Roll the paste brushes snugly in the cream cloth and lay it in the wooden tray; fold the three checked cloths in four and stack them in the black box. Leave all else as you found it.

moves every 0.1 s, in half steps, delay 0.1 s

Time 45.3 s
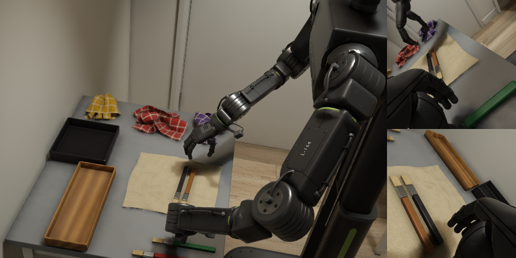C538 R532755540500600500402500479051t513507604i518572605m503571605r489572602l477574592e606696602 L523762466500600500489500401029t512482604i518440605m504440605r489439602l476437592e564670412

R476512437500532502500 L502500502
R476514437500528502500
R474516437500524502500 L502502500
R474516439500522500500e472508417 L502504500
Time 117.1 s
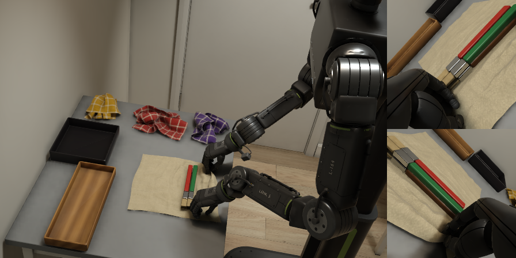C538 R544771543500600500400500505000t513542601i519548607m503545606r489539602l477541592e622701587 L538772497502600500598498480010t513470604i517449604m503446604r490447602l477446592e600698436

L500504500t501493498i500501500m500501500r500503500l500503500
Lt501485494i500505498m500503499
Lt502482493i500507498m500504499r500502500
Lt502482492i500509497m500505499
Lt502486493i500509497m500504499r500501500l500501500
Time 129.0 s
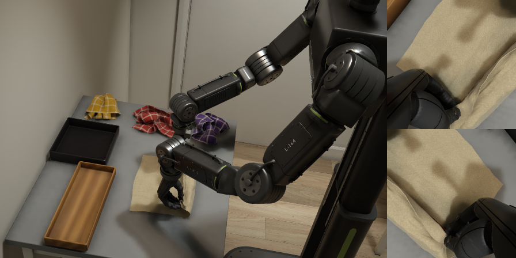C538 R524764545565576496424565504000t512542601i518549607m503545606r489539602l477541592e577694583 L519765500564576487574435485000t514460601i514450605m503454604r489457602l476455592e561693452

Re464482480 L492504501497500486500e469484529
R496502500
hold
hold
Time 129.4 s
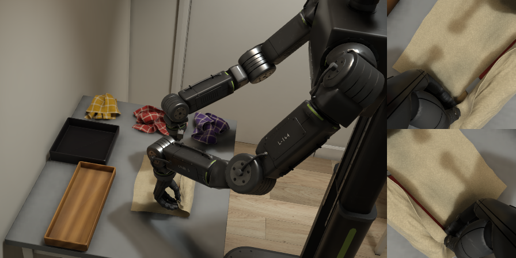C538 R522765545571571496429571504000t512542601i518549607m503545606r489539602l477541592e571690580 L517766500570570486569429486000t514460601i514450605m503454604r489457602l476455592e556690457

hold
hold
hold
hold
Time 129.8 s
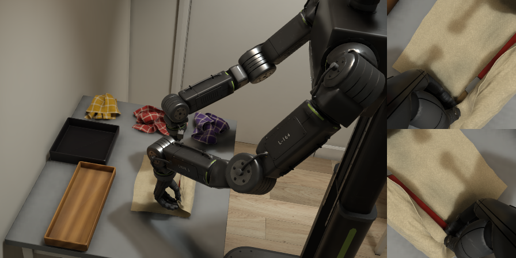C538 R523765545570571496429571504000t512542601i518549607m503545606r489539602l477541592e571690580 L518766500570570486569429486000t514460601i514450605m503454604r489457602l476455592e556690457

hold
hold
L502500500
hold
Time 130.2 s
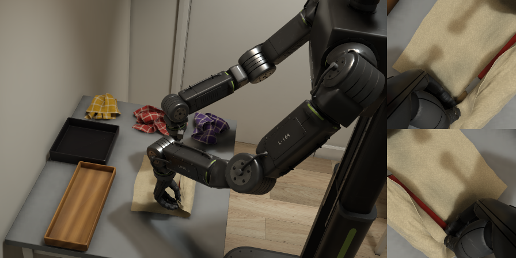C538 R523765545570571496429571504000t512542601i518549607m503545606r489539602l477541592e571690580 L517766500570570486569429486000t514460601i514450605m503454604r489457602l476455592e556690457

hold
hold
R504498500t503516491i498481492m501492496r500501500l499501500 L504498500t502484491i503517493
R506496501t502506497i499488495m501496497r500504500l499504500e495496508 L506498499t501494497i503511496m500501499r500497500l500496500e494496495
Rt500490502i498500498m500504499r500509500l499510501e493494511 L506496499t499508502i501502499m500496501r500492500l500494500e491494491
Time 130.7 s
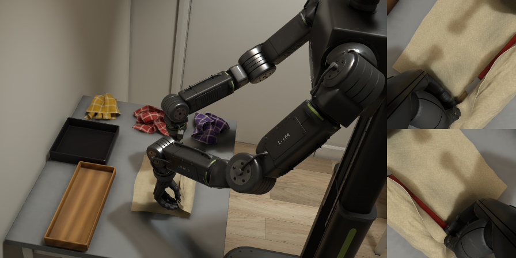C538 R523765545570571496429571504000t513542601i520548607m503545606r489539602l477541592e571690580 L517766500570570486569429486000t514460601i515450606m503454604r489457602l476455592e556690457

R506494501t499488504i496503500m500502500r500506499l500508500 L506494499t497512503i500499499m500495501l501493500e489492491
R504494500t500480505i498507500m500508500r500510500l500507500e491492511 Lt497517503i501494500m500491501r500492500l501491500e489492491
R502492500i498504500m500504500r500505500l501504499e491492511 L502492500t498509502i501496501m500496501r500497500l500496500
R498490502t500490501i499507500m500507500r500509500l500508500e489490513 L498490500500500502500t499507501i501495501m500495501r500495500l500494500e487490493
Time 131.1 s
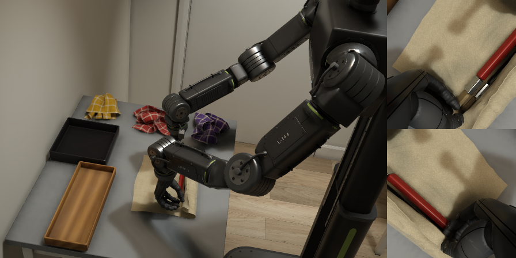C538 R523764545570571496429571504005t512531604i518549605m503550605r489548602l476550592e570690582 L518765500570570486569429486010t513471604i517449605m503448605r489449602l477447592e555689455

R494486503500500504500t500499500i500501500m500501500r500503500l500503500e489488513 L494486501502500504500t500502500m500498500l500497500e485488490
R487482505t500497499i500505500m500505500r500506500l500506500e487486513 L486482501501500506500t500503500i500496500m500496500r500495500l500495500e481484490
R483478506501502506500t500500499i500501500m500501500r500502500l500502500e484484515 L482480500501500506500t500501500i500499500m500499500r500499500l500499500e481482490
R481478506501502506500t500495500i500505500m500505500r500505500l500506500e482484514 L482478498501500506500t500504500i500496500m500497500r500496500l500496499e481484488
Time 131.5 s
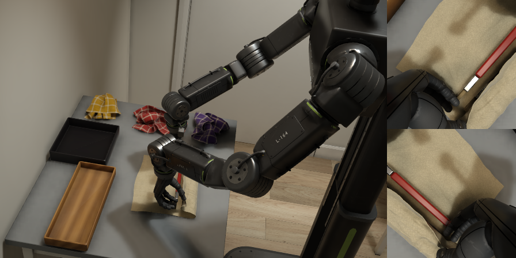C538 R522762546570572496428570504018t513523605i518554605m503555605r489555602l476556592e569688584 L517764500568572486570430486021t512477605i518444606m503444605r489444602l477442592e553688453

R485478507501500508500t500498500i500502500m500502500r500502500l500502500e486486519 L484476498501500508500t500502500i500498500m500499500r500498500l500498499e483484484
R490478503501500514500t500494500i500506500m500506500r500506500l500506500e495488530 L490476495505506513500t500504500i500497500m500497500r500496500l500497500e487482469
R498480500502500522500t500498500i500502500m500501500r500502500l500502500e504488543 L497476494508514519500t500501500r500499500l500499500e492480455
R504482496503500528500t500494500i500506500m500506500r500506500l500506500e507488551 L501476488510518523500t500503500i500498500m500497500r500498500l500498500e499482446
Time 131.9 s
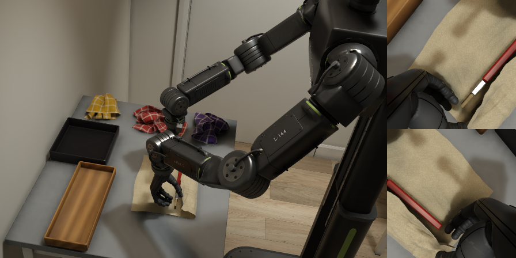C538 R519759546566575496425566505027t512520604i518559605m503560605r489560602l476561592e567686588 L514760500565575486573434485027t512480605i518441606m503441606r489440602l477439592e551685450

R507482495503500532500t500498500i500502500m500502500r500502500l500502500e509486551 L506478484510520525500t500501500e508486442
R509482491501500532500t500493500i500506500m500507500r500506500l501506500e514492544 L508478479512522525500t500503500i500498500m500498500r500498500l500497500
R511482489501500534500t500498500i500501500m500501500r500501500l501501500e521498536 L507478475512522525500l500498500
R514484485501500534500t500493500i500506500m500506500r500506500l500506500 L507478469511522527500i500498500m500498500r500498500l500498500
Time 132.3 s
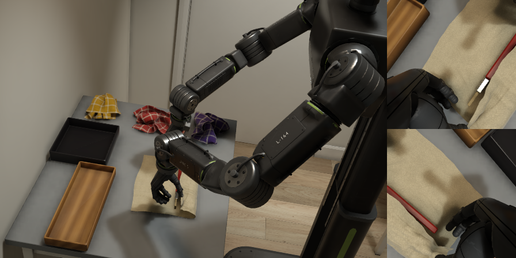C538 R519757546553585498415553506037t512515604i518564605m503564605r489565602l477567592e569684596 L514757498553583484579445474031t512483605i518439606m503438606r489438602l477436592e551682441

R514484483501500534500t500498500i500502500m500501500r500502500l500501499 L508478465511522527500
R516486481501500532500t500493500i500507500m500507500r500507500l500506499 L512478463511522527500t501502500i500498500m500498500r500498500l500498500
R520486480501500532500t500498500i500502500m500502500r500502500l500501500 L514478459512522525500
R522488478503500534500t500494500i500506500m500506500r500506500l500504500 L516476457510522525500t500502500i500498500m500498500r500498500l500498500
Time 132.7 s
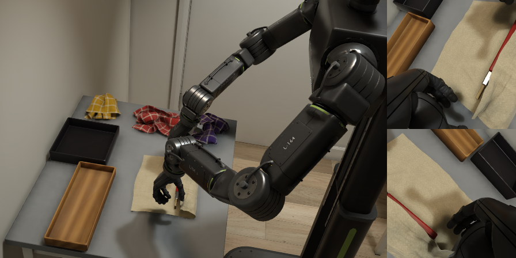C538 R520755544537593498407537506047t512509605i518569606m503569605r489570602l477571592e573685600 L514754493538591484582459461035t512484605i518437606m503436606r489436602l477434592e556680430

R524488478503500532500t501495500i500505500m500505500r500505500l501503500 L516478455510520525500
R518492482502500524500i500505500 L513484467506514519500t500501500
Rl500503499 L510490481505508511500
hold
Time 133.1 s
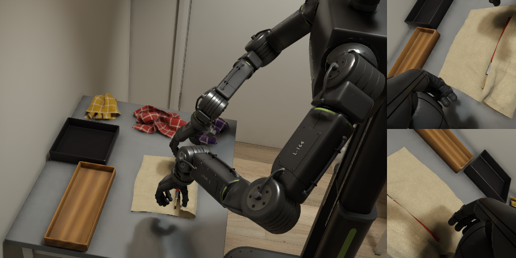C538 R522753541522598499403522506058t513504605i518575606m503575606r489575602l477576592e578688601 L515751487525596485582471451039t513486605i518435606m503434606r489434602l477433592e561676420

Rt500499500 L502498498
R502498500
hold
hold
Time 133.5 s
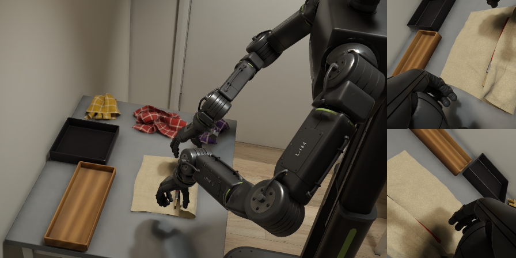C538 R523753540518598499402518506061t513502605i518576606m503576605r489576602l477578591e578688601 L516751485522597486582474448039t513486605i518435606m503434606r489434602l477433592e562676419

hold
hold
R504498502 L504498500
hold
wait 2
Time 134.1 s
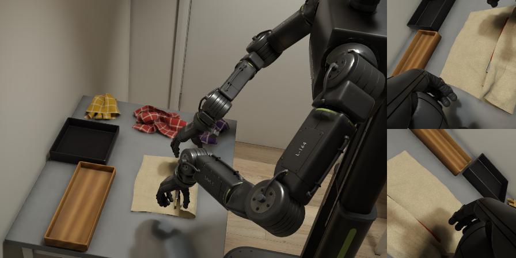C538 R523753540518598499402518506061t513502605i518576606m503576605r489576602l477578591e578688601 L516751485522597486582474448039t513486605i518435606m503434606r489434602l477433592e562676418

R502500500
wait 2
R504502500497500508500t500498500i500502500m500502500r500502500l500501499 L508504517505490509500t500504500i500496500m500496500r500496500l500497500
R508504501494500516500t500497500i500503500m500504500r500504500l500503499 L515510532511478515500t500502500i500498500m500498500r500498500l500498500
R510506501494500521500t500497500i500503500 L522514544514470521500t500507500i500493500m500494500r500493500l500493500
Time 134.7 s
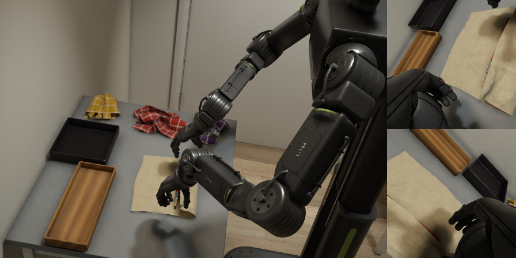C538 R523753539516599499402516506063t513501605i518578606m503577605r489577602l477578591e579688601 L516751486520597488583476450043t513488605i518433606m503432606r489432602l477431592e563676418

R510506501494500523500t500497500i500503500m500503500r500503500l500504498 L524514547516466524500t500502500i500498500m500499500r500498500l500498500
R510508499492502523500m500503500r500503500l500503499 L524514545518464526500t500507500i500494500m500494500r500494500l500495499
R510510499492502523500t500497500i500503500m501503500r500503500l500503499 L520516540520462526500t500503500i500498500m500498500r500498500l501498500
R508514499492502523500m501503500r500503500 L520518538519464528500t500508500i500493500m500493500r500493500l500493498
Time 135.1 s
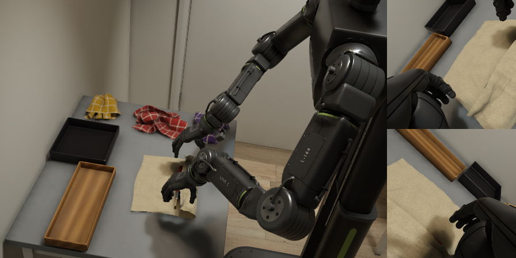C538 R524754539504600495400504506071t513498605i518581606m503581606r489582602l477581589e583689603 L519754493509600499593491465053t512494605i518428606m503428606r489427602l476426591e569683421

R508514501494500523500t500497500i500503500m500503500r501503500l499503499e525508507 L519518534517464528500t500503500i499497500m500497500r500497500l501499500
R508516501494500523500t500497500m500503500l500502499 L517520530517464528500t500507500i499493500m500492500r500493500l500495498
R508516501494500523500t500497500i500502500m500503500r500503500l500502499 L516520526518464526500t500504500i500496500m500496500r500496500l500497499
R508518499494500520500r500502500l500502499 L512522521514474521500t500508499i500492499m500492499r500492500l500493497
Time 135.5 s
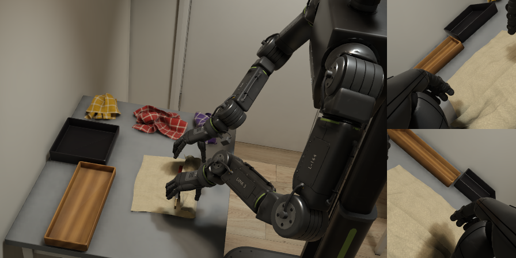C538 R525757539491599491401492507079t513493604i518585606m503585606r490585602l477584588e588691604 L521757499494599509598507484067t512500605i517421606m503421606r489421603l477420590e580690426

R506518499497500514500t500498500i500502500m500502500r500502500l500502499 L510522519508486517500t500504500i500496500m500496500r500496500l500496498e529522529
R506522497499500510500 L509524515503494512500t500506499i500495499m500494499r500494500l500495498
R504524496499500510500i500502499m500502499r500502500l500501499 L509524515501498510500t500502500i500499500m500498500r500498500l500498499
R504526498501500510500t500499500m500501500 L507524511501500508500t500503499i500498499m500496500r500496500l500497498
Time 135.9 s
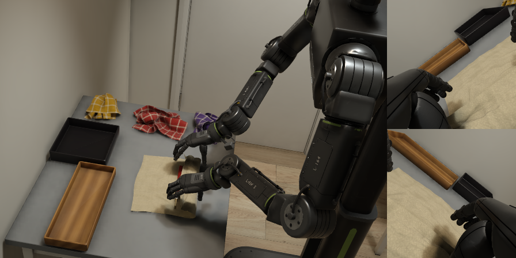C538 R525759539484598489401485507080t513491604i518586605m503587606r490587602l477586587e591693603 L522760502485598513598516493079t512506604i518414605m503415605r489415603l477416588e586695432

R504524500m500501500 L505524509499500508500
R504524500501500506500 L505524507
R504526500 L504526502l499498499
R502526498 L504526500
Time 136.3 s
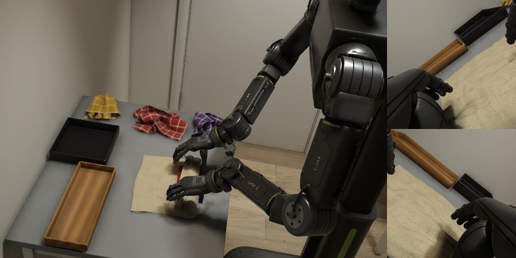C538 R525764539479597490402480507080t513491604i518588604m503588605r490589602l477584588e593694601 L523764504481597513598520493080t512509603i517416606m503412605r489411603l477415587e588697435

R502526500 L502526500
R500522500 L502522500
R502516500 L502516500
R500510500 L500508500
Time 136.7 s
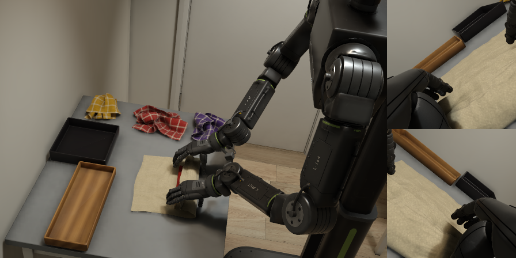C538 R525768539479597490402480507080t513491604i518588604m503588605r490589602l477584588e594696599 L523768504480597513598520494080t512509603i517416606m503412605r489411603l476413586e588698437

R498504500 L498504500
R496500502 L496502500
R492500501 L492500501
R490500501 L490498501
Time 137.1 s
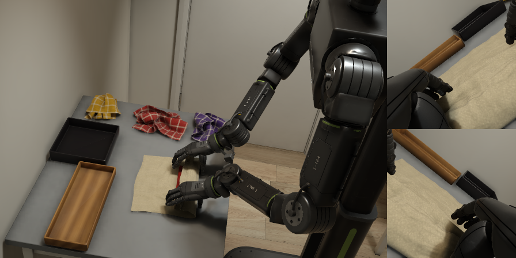C538 R525769539479597490402480507080t513491604i518588604m503588605r490589602l477584588e594696598 L522769504480597513598520493080t512509603i517416606m503412605r489411603l476413586e588698438

R488498501 L488498501
R486498501 L486498501
R486498501 L484498500
R490498501e486496499
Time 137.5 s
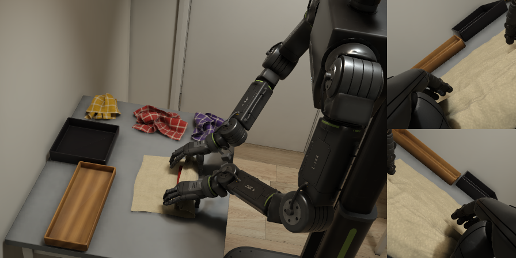C538 R523769539479597490402480507080t513491604i518588604m503588605r490589602l477584588e592696597 L520769504480597513598520493080t512509603i517416606m503412605r489411603l476413586e587698438

hold
hold
R500500500
hold
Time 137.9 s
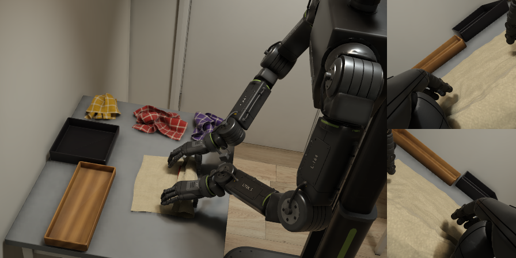C538 R521769539479597490402480507080t513490603i518588604m503588605r490589602l477584588e591695597 L519769504480597513598520494080t512509603i517415606m503412605r489411603l476413586e586698439

hold
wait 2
R498498502 L498500500
R494498501 L494498501
R490498501t500501500 L490498501
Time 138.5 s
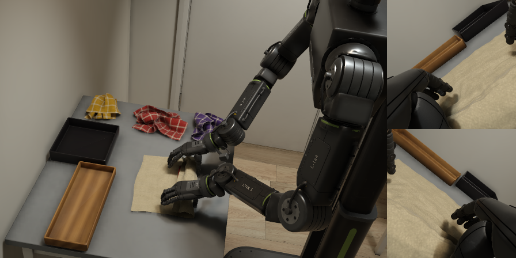C538 R521769539479597490402480507080t513490603i518588604m503588605r490589602l477584588e591695597 L519769504480597513598520494080t512509603i517415606m503412605r489411603l476413586e586698439

R488496501 L490496501
R488496501 L490496501
R488496501 L490496501
R488498501 L490498501
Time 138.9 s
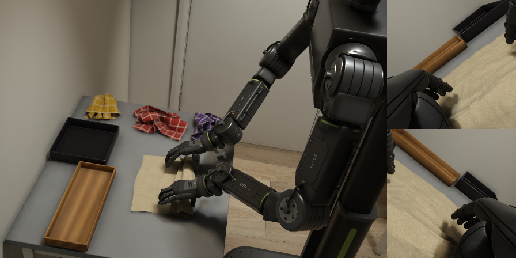C538 R519769539479597490402480507080t513491603i518588604m503588605r490589602l477584588e590695597 L517769504480597513598520493080t512509603i518415605m503412605r489411603l476413586e585698439

R490498501 L490498501
R492498501
hold
L500498500
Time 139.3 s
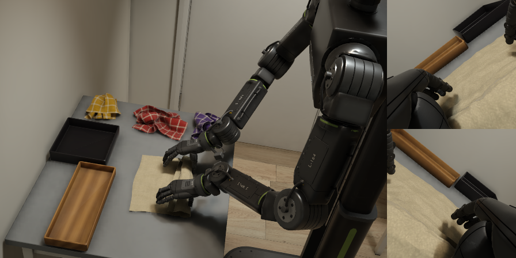C538 R517769539479597490402480507080t513491603i518588604m503588605r490589602l477584588e589695596 L515769504480597513598520493080t512509603i518415605m503412605r489411603l476413586e584698440

hold
hold
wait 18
R506498499500500502500t500505501i499495501m500498500r500498500l500497501 L504500500502500502500t500495501i500502500m501502500r501502500l500502501
R508498499500500504500t500508501i499492501m500495500r500495500l500496502 L506500501502500504500t500493501i500504500m501505500r501504500l500504502
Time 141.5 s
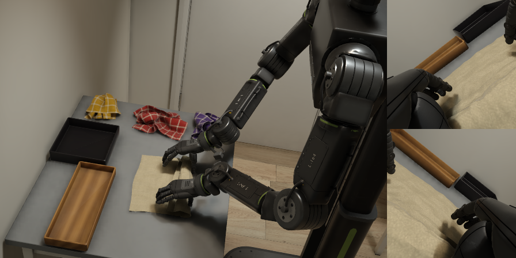C538 R517769539479597490402480507080t513491603i518588604m503588605r490589602l477585587e588695596 L515769504480597513598521494080t512509603i518414605m503412605r489411603l476413586e584698440

R510498497499500506500l500496502 L508500501501500506500i500503500l500504502
R512500497499500506500t500506500i500495500m500495500r500496500l500497501 L510498503499500506500t500494501i500499499m500505500r500504500l500504502
R512500497499500506500t500505500i500496500m500495500r500495500 L510498503499500508500t500496500m500505500r500504500
R512500499501500506500t500506500i500495500m500495500r500493500l500497501 L510498503t500495500i500499498m500505500l500503501
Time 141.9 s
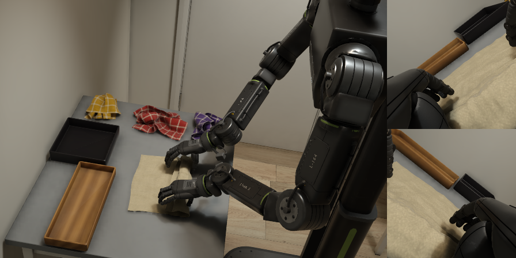C538 R518768539477597490403477507070t513499604i517579605m504583605r490584602l477579590e590695596 L516769504478597513597523494071t512503604i517421607m504417605r490415603l477420590e585698440

R512500499501500506500i500496500m500495500r500495500 L510500501501500506500i500493498m500505500r500504500l500502501
R510500499501500506500m500495500r500495500l499500500 L510500501501500506500t500496501i500495499m500501500r500504500l500499500
R508502499500500500500i501500500m500499500r500496500 L506502501500500500500t501485500i500503501m500504500r500505500l500501500
R504502498499500492500t500506500i500497500m500499500r500494500l499498500 L504502500499500492500t500499500i500505500m500502500r500502500
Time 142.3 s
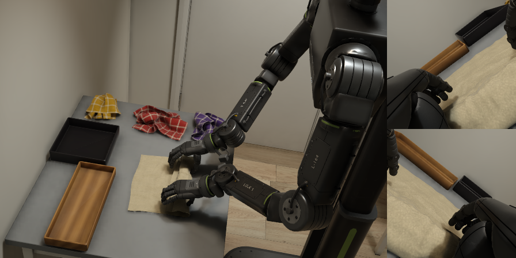C538 R520769539473596490404474507058t513504604i517574605m504576605r490576602l477574592e592696596 L517769505475596514596526494065t512497605i517415606m504422605r490421603l477421590e587699440

R502504500497500486500t500501500i500499500m500498500r500498500l500502500 L500502500499500486500i500508500r500502500e476494496
R498504500498500482500t500504500i500498500m500498500r500496500l500499499 L500504500500500482500t500499500i500499500m500502500r500504500l499500500
R498504500498500482500t500499500i500501500m500497500r500501500l500504499 L500504500498500482500t500503500i500498499m500501500r500501500l499497499
R498502500500500480500i501500500l499504499 L500504502498500480500t500502500i500501499r500501500
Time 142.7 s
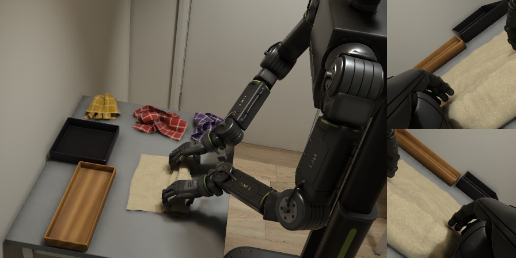C538 R520769539480597489402481507053t513507604i518573605m504575605r490571602l478571593e591695596 L517769505481597513598519494058t513493605i517421606m504425605r490425603l477426592e585698440

R500504500500500480500i501500500l499504499 L500504502498500480500i500501499l500497499
R500504500498500482500i500499500 L500504502500500480500i500504500
R500504500498500482500 L500504500500500482500t500496500i500501500m500502500r500504500l500502500
R500504500498500482500 L500504500500500482500t501489500i500505501m500504500l500503500
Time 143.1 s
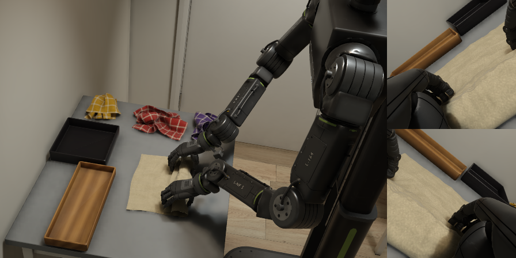C538 R520770539489599489401490507054t513506604i518573605m504573605r490573602l477575592e587694596 L517770505491599512599510494059t512496605i517423605m504425605r490425603l477424592e581697440

Lt500499500i500501500m500501500r500501500l500499500
L502500500499500492500t500504500m500498500r500497500l499495499
L502500500t500507500
Lt500504500
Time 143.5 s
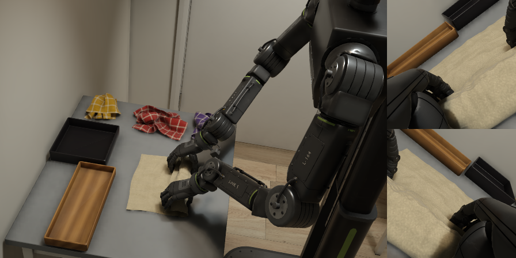C538 R520771539497599488400498507053t513506604i518572605m504573605r490573602l477575592e585693596 L518771505499599512600502494055t513494605i517425606m504426605r490426603l477425592e579696440

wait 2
Rt500502500i500498500m500497500r500497500l500498500 Lt500499500i500502500m500503500r500502500l500503501
Rt500505500m500499500r500494500l500494500 Lt500497500i500503500r500503500
Rt500502500i500498500m500498500r500498500l500499500
Rt500504500i500498500r500495500l500496500 Lt500500499i500501500r500504500l500503500
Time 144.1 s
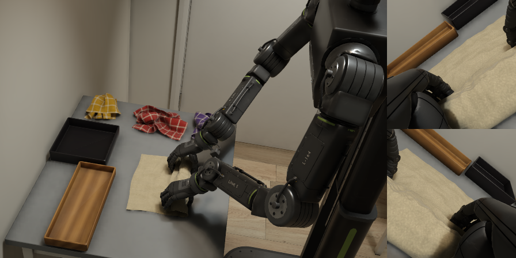C538 R520771539498599488400498507051t513507604i518571605m504571605r490572602l477573592e585693596 L518771505499599512600502494057t513496605i517426605m504427605r490426603l477425592e579696440

Rt500499500i500499500r500501500l500501500 Lt500495500i500503500m500502500r500506500l500505500
Rt500499500 Lt500501500i501500500m500501500r500501500l500500499
Rt500502500i500498500m500497500r499500500l500500499 Lt500495500i500503500m500502500r500504500l500503499
Rt500504500m500499500r500495500l500495500 Lt500491500i500505500m500504500l500503500
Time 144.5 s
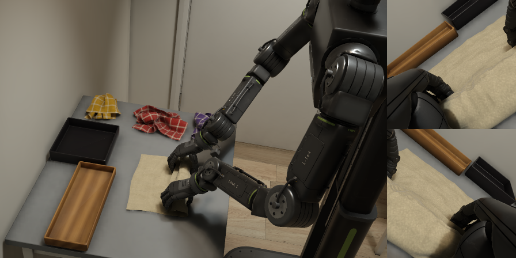C538 R520771539498599488400498507048t513509604i518569605m504570605r490569602l477571592e585693596 L518771505499599512600502494051t513492605i517429605m504429605r490431603l477430592e579696440

Rt500509500i500496500m500498500 Lt500490499i500506499m500504499
Rt500512499i500494500m500497500r500495500l500496500 Lt500490499i500506499m500505499r500505500l500504500
Rm500497499r500498500 Li500505500r500506499l500504500
Rt501511498i500494499m500497499l500498500 Lt500490499i500505500m500504500
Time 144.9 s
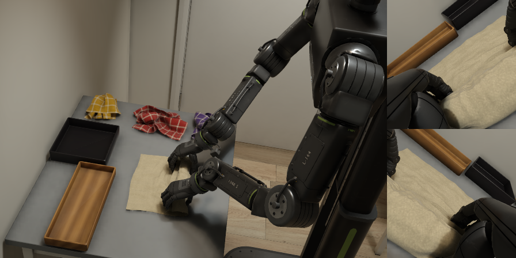C538 R520771539498599488400498507043t513512605i518567605m504568605r489567603l477566592e585693596 L518771505499599512600502494044t513489605i518433605m504432605r490433603l477434592e579696440

Rt501512498m500497499l500498500 Lt500489499i500505500m500504500
Lr500502499l500501500
Li500505500
Ri500494500 Lm500504499
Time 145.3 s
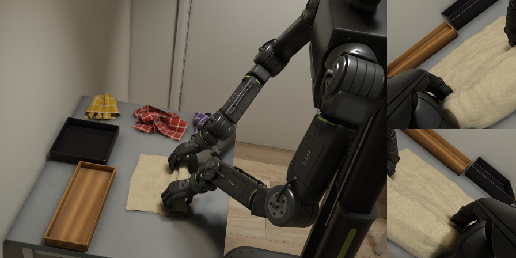C538 R520771539498599488400498507041t513513604i518566605m504567605r489567603l477563592e585693596 L518771505499599512600502494044t513490605i518434605m504433605r490434602l477437592e578696440

Lr500501500l500501500
hold
hold
Rm500497500
hold
Lt501488498i500506499
hold
Rl500499500 Lt501488499m500505499
hold
hold
hold
hold
hold
R500500500
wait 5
R504498498499500490500t501513498i499493499m500496499 L504498500499502492500t501487498
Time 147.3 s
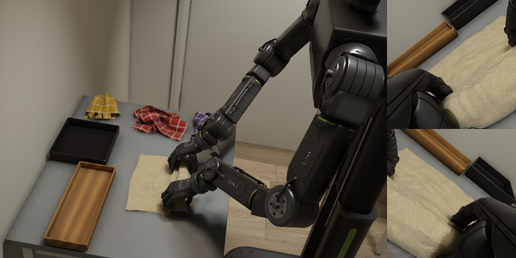C538 R520771539498599488400498507041t513512604i518566606m504567605r489567603l477562592e585693596 L518771505499599512600502494044t513490604i518434605m504433605r490433602l476438592e578696440

R506496499500500482500t501514498e476488504 L504496500500502484500t501486498
R506494499498502476500 L506494499498502476500i500507499
R506492499499502474500 L506492499499502472500m500506499l500501500
R506490499497502472500 L506490501499502472500
